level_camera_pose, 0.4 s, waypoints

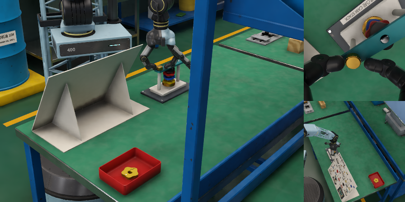R 47 665 1526, 2 100 0, 99 -2 14, 31, tips 0 -28 158, 30 123 158, 0 26 160, -30 124 157. Base. Camera 1640, 1 47 88, 100 -2 0
R512666631502600500599498514031t500500500i500500500m500500500r500500500 B500500500

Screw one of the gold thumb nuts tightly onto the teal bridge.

R512666632502600500599498514021t500503500i500501499m500494500
